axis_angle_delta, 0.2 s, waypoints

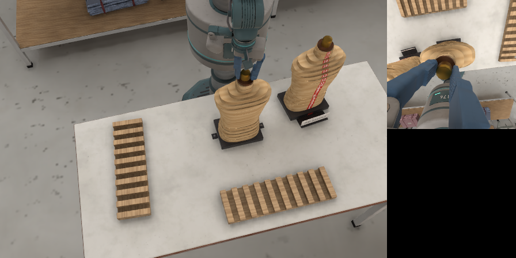R 411 -111 375, -1 0 -100, -47 -88 0, 32. Base. Camera 1042 -409 1283, -47 10 -88, 29 96 -5

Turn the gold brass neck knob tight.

position: -0.1 0.1 0.0; rotation: 0.02 0.05 -1.00 2.7; gripper: 0.0
base: 0.0 0.0 0.0
